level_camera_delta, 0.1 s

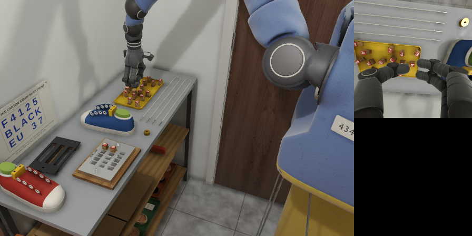R -169 728 1214, -1 100 0, -34 0 -94, 13, tips 0 -19 159, 15 17 160, -15 17 160. Base. Camera 1670, 1 60 80, 100 -2 0

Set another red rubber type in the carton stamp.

R508528530500498499499t500500500i500500500m500500500 B500500500
